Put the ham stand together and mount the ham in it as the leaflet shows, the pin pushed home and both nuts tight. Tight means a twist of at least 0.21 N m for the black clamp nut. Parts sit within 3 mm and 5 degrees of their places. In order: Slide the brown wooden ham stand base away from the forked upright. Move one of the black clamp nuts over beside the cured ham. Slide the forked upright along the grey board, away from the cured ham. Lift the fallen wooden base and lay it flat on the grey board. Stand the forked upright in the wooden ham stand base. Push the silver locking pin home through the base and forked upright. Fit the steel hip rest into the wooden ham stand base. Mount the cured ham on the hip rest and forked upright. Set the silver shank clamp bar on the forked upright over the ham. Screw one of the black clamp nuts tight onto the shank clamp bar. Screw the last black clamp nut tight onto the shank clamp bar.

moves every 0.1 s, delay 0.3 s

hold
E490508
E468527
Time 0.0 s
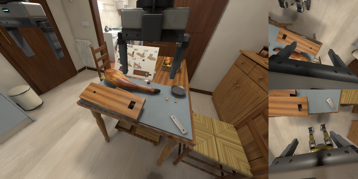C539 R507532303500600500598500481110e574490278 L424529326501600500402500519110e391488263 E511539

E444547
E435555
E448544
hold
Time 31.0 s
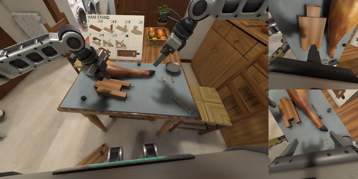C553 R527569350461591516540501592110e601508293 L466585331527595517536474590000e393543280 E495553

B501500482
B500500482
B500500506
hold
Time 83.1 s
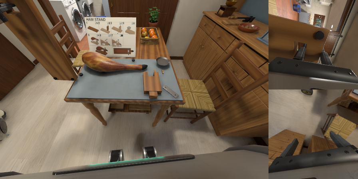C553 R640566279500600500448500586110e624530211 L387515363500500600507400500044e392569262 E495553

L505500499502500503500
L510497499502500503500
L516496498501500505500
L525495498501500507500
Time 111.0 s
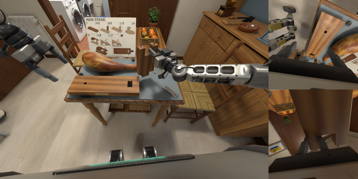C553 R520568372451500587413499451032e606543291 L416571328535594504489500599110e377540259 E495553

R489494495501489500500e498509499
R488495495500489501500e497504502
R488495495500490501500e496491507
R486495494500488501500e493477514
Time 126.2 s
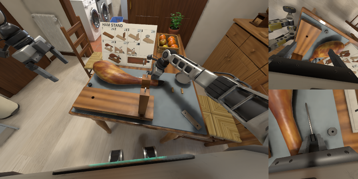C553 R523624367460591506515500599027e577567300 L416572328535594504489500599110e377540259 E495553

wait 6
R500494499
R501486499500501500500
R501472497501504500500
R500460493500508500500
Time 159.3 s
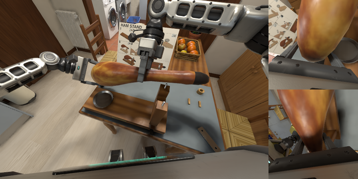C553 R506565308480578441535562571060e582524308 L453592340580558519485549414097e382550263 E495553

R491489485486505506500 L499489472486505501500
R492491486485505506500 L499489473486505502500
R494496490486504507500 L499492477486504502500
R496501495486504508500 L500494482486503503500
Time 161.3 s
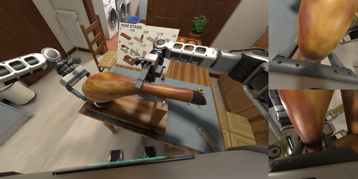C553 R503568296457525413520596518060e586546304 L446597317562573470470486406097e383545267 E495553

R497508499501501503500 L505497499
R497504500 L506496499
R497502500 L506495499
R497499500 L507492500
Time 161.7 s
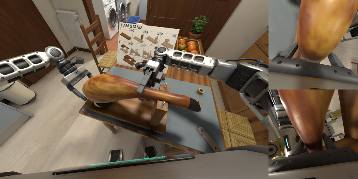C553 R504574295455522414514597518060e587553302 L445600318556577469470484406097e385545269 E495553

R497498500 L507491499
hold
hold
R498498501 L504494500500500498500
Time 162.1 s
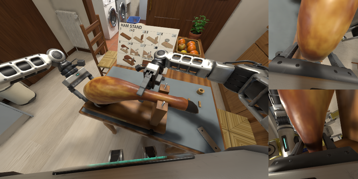C553 R504577295455522414513597518060e587555301 L445602317556577469470484406097e385546269 E495553

R500500500500500500519 L501498500500500499513
hold
L499500499500500500500
hold
hold
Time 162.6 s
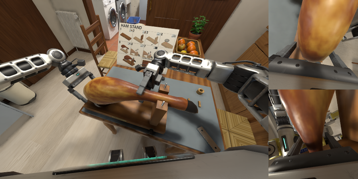C553 R503577296455522414513597519079e586555302 L445601318557577470470485406110e385546270 E495553

hold
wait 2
R503498505 L497494503
R507496512 L492488505
R512493523 L485479507
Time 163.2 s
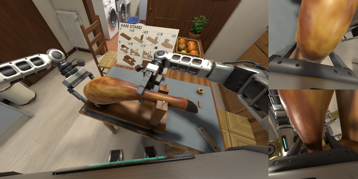C553 R503577296455522414513597518079e586555302 L445601318557577470470485406110e385546270 E495553

R516491532502500498471 L479471506501498501500e493483496
R517486536510502494500 L476462496504494504500
R517483536518503490500 L475456483506490507500
R521483531525504485500e512460504 L474453476507488508500
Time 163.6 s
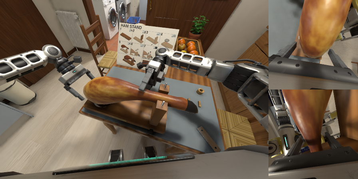C553 R506576301455522414513597518079e586554302 L441596319557577470470485406110e384544269 E495553

R525486523528505481500 L474453474507487509500
R535493510529506480500 L475454474507487509500
R543501497529506479500 L478458477507488508500
R548504491529506479500 L484469483505492505500
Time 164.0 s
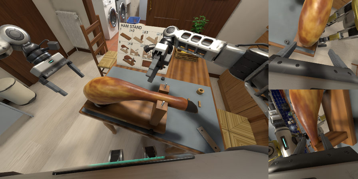C553 R514569316457549424527587540050e587542305 L431578314553583484484491402110e375534256 E495553

R549503489529505479500 L489481489502495503500
R548503489527505479500 L494492496
R545502490525504481500 L498498499500500501500
R534501493518503485500
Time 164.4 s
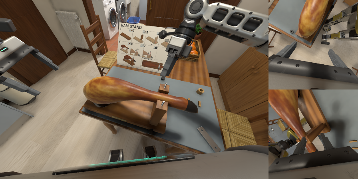C553 R532568318472587459554550568050e603529296 L421561304544590501502500400110e370528239 E495553

R522500495511502490500 L501500500500500500500
R510500498505501495500
R503500499
hold
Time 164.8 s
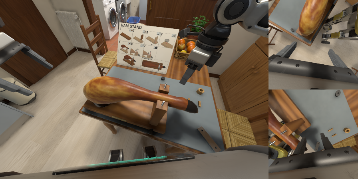C553 R551569314496600495567506574050e615525282 L420559303542591502504501400110e370528237 E495553

hold
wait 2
B499500496
B496500485
B493500470
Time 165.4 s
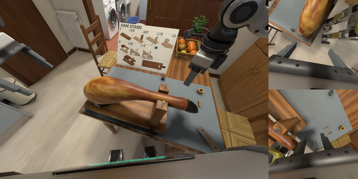C553 R553569313500600500567500574050e617525281 L420559303542591502504500400110e370528237 E495553

R501500499 L501499500 B491500455
B489501443
L501500501 B487501435
B485501431
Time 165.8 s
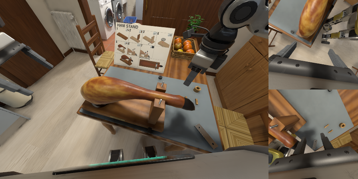C553 R553569313500600500567500574050e617525281 L420559303542590502504500400110e370528237 E495553

R501499499 B485501431
B487501436
B489501445
R499500501 B491500457
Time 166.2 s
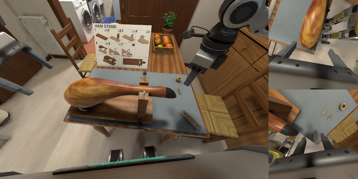C553 R553569313500600500567500574050e617525280 L420559303542591502504500400110e370528237 E495553

B494500470
B498500486
R498501501500500500500 L498500500
hold
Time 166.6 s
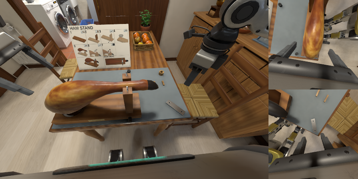C553 R554569313500600500567500574050e617525280 L420559303542591502504500400110e370528237 E495553

hold
hold
hold
R500507500
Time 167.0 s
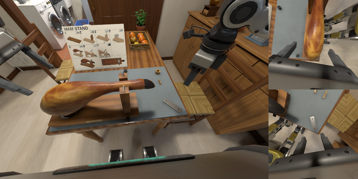C553 R553569313500600500567500574050e617525280 L420559303542591502504500400110e370528237 E495553

R500517500
R500531500
R501544500
R501553500
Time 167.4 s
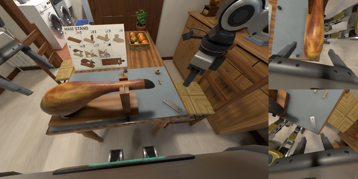C553 R553572313500600500567500574050e617526281 L420559303542591502504500400110e370528237 E495553

R501557500
R500555499
R500549499e497513503
R500535500
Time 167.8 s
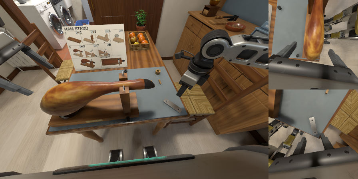C553 R553591313500600499567500574050e617532280 L420559303542591502504500400110e370528237 E495553

R501521500
R500510500
R500503500
hold
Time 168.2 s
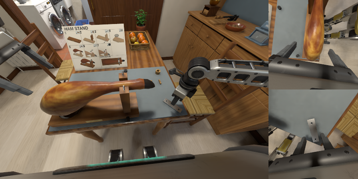C553 R553610313500600499567500574050e616538281 L420558303542591502504500400110e370528237 E495553

hold
R501505500
R501512501500501500500
R501518501
R501520501
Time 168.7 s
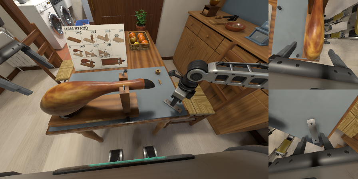C553 R554612313500600500567500574050e616539281 L420558303542591502504500400110e370528237 E495553

R501518500
R500515500501500500500
R500511500
R500507500
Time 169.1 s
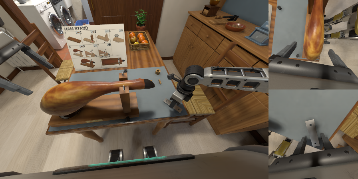C553 R554619313500600500568500573050e615541282 L420558303542591502504500400110e370528237 E495553

hold
hold
R500500500500500500460
R500500500500500500460
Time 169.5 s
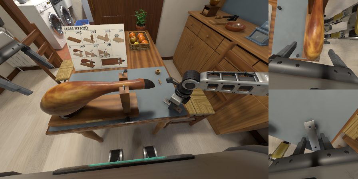C553 R554624313500600500568500573050e614543282 L420558303542591502504500400110e370528237 E495553

R500500500500500500460
R500500500500500500490
R500499500500500500490
R500499500500500500490
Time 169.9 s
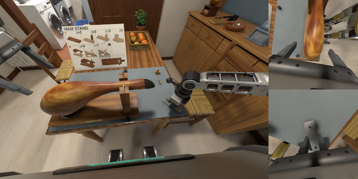C553 R554624313500600500568500573029e614543282 L420558303542591502504500400110e370528237 E495553

hold
R500500500
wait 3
R500493500
R499485500
R493472500500503500500
R486461499500506500500
R479451500500508500500e494485512
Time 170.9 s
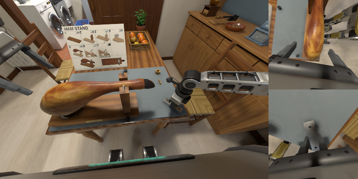C553 R554622313500600501568500573029e614543282 L420558303542591502504500400110e370528237 E495553

R473446500499510500500e489482519
R470444499499512500500
R471445499500512500500
R471445499500512500500
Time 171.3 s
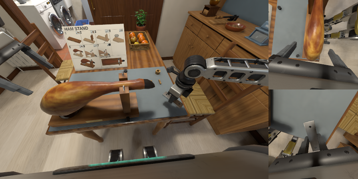C553 R547604313500600501575500566029e613538284 L420559303542591502504500400110e370528237 E495553

R471445499500512500500
R470446500500511500500
R468449500500511500500e471471521
R463458499500512500500
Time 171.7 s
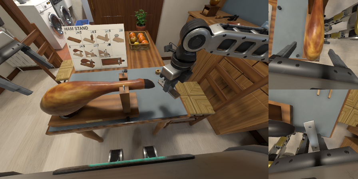C553 R534579312500600500586500551029e605530294 L420558303542591502504500400110e370528237 E495553

R458468499500512500500
R451481499500512501500
R445491499500512501500
R441500498500511501500
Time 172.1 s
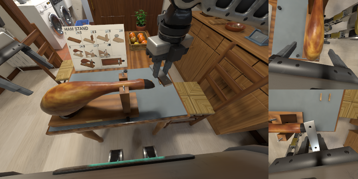C553 R519559312501600501593499536029e592519303 L420559303542591502504500400110e370528237 E495553

R444505498500510500500e447493510
R462513499501507500500
R482518500501503501500
R495513501
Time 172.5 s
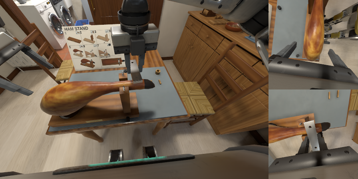C553 R495556310500600500598500519029e569513311 L420559303542591502504500400110e370528237 E495553

R500505501
hold
hold
hold
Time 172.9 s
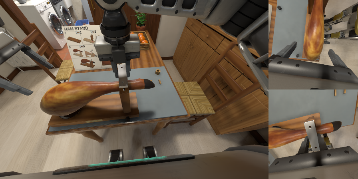C553 R487561310500600501599500515029e559514312 L420558303542591502504500400110e370528237 E495553

hold
R500500500500501500500
R500501500
R500503500500501500500
R500504500
R500504500
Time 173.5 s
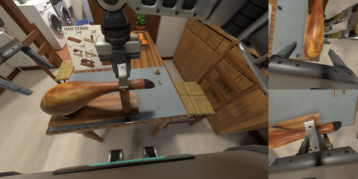C553 R488561310500600501599500514029e559514312 L420558303542591502504500400110e370528237 E495553

R500505500
R500505500
R500505500
R500505500
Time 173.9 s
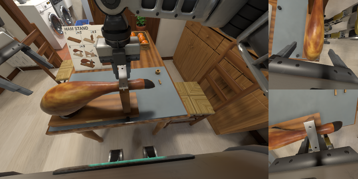C553 R488563310500600501599500513029e559515313 L420558303542591502504500400110e370528237 E495553

R500505500
R500504500
R500504500
R500505500
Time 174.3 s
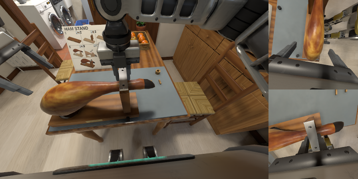C553 R488565310500600501599500513029e559517313 L420558303542591502504500400110e370528237 E495553

R500505500
R500505500
R500504500
R500503500
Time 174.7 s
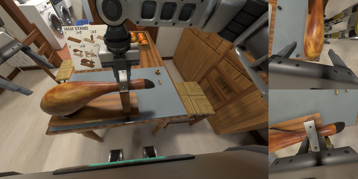C553 R488567310500600501599500513029e560518313 L420558303542591502504500400110e370528237 E495553

R500502500
R500502500
hold
hold
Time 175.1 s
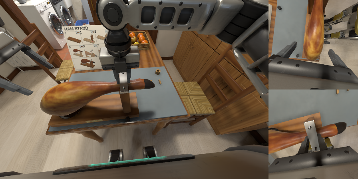C553 R488569310500600501599500513029e560519313 L420558303542591502504500400110e370528237 E495553

R500500500500500500500
hold
hold
hold
R500500500500500500521
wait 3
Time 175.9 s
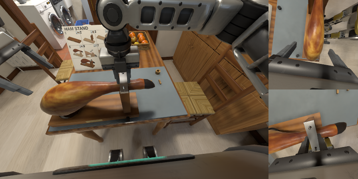C553 R488569310500600500599500513032e559519313 L420558303542591502504500400110e370528237 E495553

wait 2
R501491500 L494504505500497501500
R504483500 L487509511499492503500
R520483502 L476518520498486506500
R539487503 L466525529497480508460
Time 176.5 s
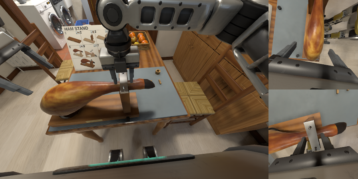C553 R488569310500600500599500513050e559519313 L419559303542591502504501400110e370528237 E495553

R553493505 L460529534496476509460
R558496505 L458531535496475511460
R560498505 L461536531496475511474
R560498505e553504473 L468541525496474510500
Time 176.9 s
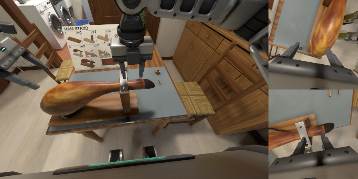C553 R499562311500600501599500513050e568516312 L407567313533594508528498404077e370529239 E495553

R560497505e551503468 L478547516495474510500
R560497506e546505465 L488552508494474509500
R560497506e542506462 L496555502493475508500
R559498505 L500553498493478507500
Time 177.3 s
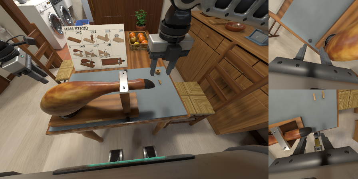C553 R525561314500600501599500513050e593519303 L392584325515598510562498422044e372531247 E495553

R556498505 L502539497495484505500
R550498504 L502524498497490503500
R537498503 L501511499499495502500
R523499503
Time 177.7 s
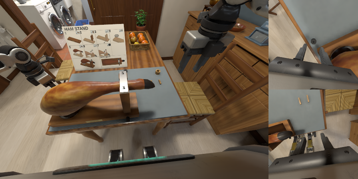C553 R551560317500600500599500513050e612522286 L390607325502600501585499448044e375537254 E495553

R510499502
hold
R500500500
hold
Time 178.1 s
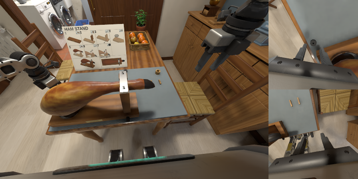C553 R565560319500600500599500513050e620524275 L391611325500600500589500454044e376539256 E495553

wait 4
L500501500
hold
hold
hold
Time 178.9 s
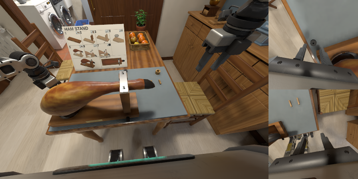C553 R566560319500600500599500513050e620524275 L391611325500600500589500454044e376539256 E495553

L500506501
L500512501500500499500
L501518501e502502503
L501521501500501500500
L500519501
